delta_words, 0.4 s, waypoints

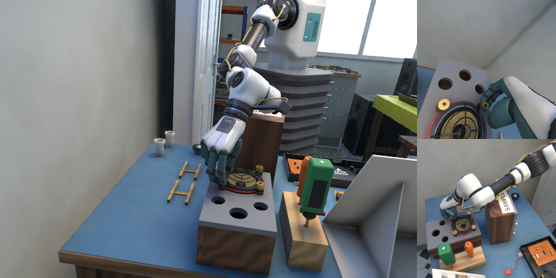R 56 319 578, 0 100 0, -58 0 -81, 7, tips 15 37 123, 23 59 125, 6 59 124, -10 40 60, -21 40 54. Base. Camera 456, 2 36 93, 100 -7 0

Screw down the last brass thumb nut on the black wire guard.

R right 2 up 1 near 1 cw 28 close 7t502513496i499494498m500495497r500501497l500501497 B500500500
